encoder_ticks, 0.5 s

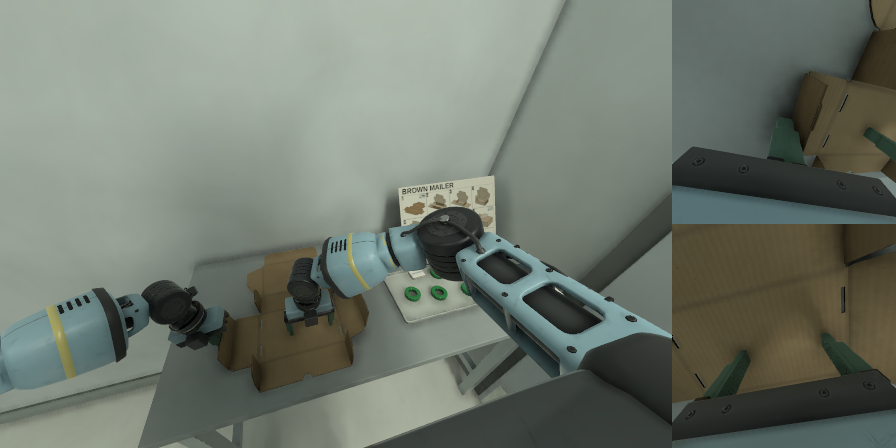R joints 96 10 -117 79 87 -61 72, 469 -37 15, 1 0 -100, 0 -100 0, 100. L joints 86 42 -99 90 85 -59 48, 476 195 24, 0 -24 -97, 0 -97 24, 0. Torso joints 490. Base. Head -15 37. Camera 132 -22 627, 77 -20 -61, -25 -97 0
3143,2159,721,2943,3034,1354,2862,100,3022,2523,925,3072,3020,1379,2589,0,490,0,0,2048,1882,2474

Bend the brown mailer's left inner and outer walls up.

3133,2156,718,2933,3030,1362,2858,100,3059,2422,856,3043,2931,1287,2716,0,490,0,0,2048,1883,2474
